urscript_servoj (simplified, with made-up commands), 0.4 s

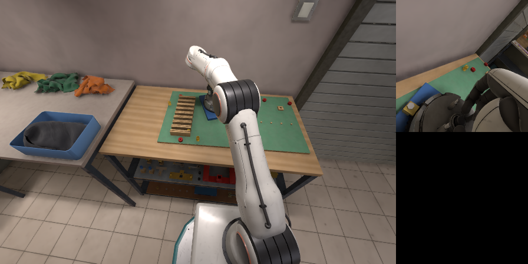R joints -20 48 59 -67 92 74, 779 110 862, 0 -3 -100, 33 -94 3, 12, tips 24 43 155, 25 90 156, 9 62 101, -14 59 87, -31 57 78. Torso joints 406. Base. Head 5 52. Camera 18 164 1466, 62 6 -78, 9 -100 0
servoj([-0.3454, 0.8356, 1.0330, -1.1707, 1.6055, 1.2849])
rq_move(233)
set_thumb([0.024, 0.043, 0.155])
set_index([0.025, 0.090, 0.156])
set_middle([0.009, 0.062, 0.101])
set_ring([-0.014, 0.059, 0.087])
set_little([-0.031, 0.057, 0.078])
set_torso([0.406])
set_base([0.000, 0.000, 0.0000])
set_head([0.0926, 0.9001])

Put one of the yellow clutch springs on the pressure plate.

servoj([-0.3512, 0.7546, 1.0862, -1.1633, 1.5746, 1.2297])
set_thumb([0.025, 0.043, 0.155])
set_middle([0.009, 0.062, 0.105])
set_ring([-0.014, 0.059, 0.092])
set_little([-0.030, 0.057, 0.082])
